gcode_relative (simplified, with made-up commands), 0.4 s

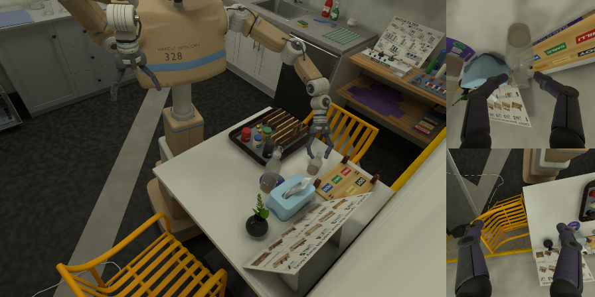R 336 -278 1406, 0 0 -100, 0 100 0, 126, tips 0 -74 146, 0 74 147. L 618 407 1065, 61 -27 -74, 41 91 0, 45, tips 0 31 146, 0 -30 147. Base. Camera 1127 -416 1947, -59 37 -72, 47 88 6

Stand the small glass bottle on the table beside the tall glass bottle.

T1 G91 G1 X0.3 Y0.0 Z-0.1
T2 G91 G1 X0.0 Y0.0 Z0.0 A0.0 B0.0 C0.0 S21.8
T2 M100 (thumb) 0.0 -12.7 -0.3
T2 M100 (index) 0.0 12.4 0.0
